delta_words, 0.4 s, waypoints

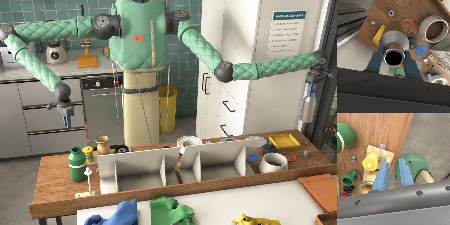R -572 1048 1768, 0 100 0, -68 0 73, 21. L 810 867 1820, 0 100 1, -80 0 -61, 38. Base. Camera 2081, 0 48 88, 100 -1 0

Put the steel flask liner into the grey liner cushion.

R right 0 L left 35 up 26 near 139 cw 6 close 10 B500500500
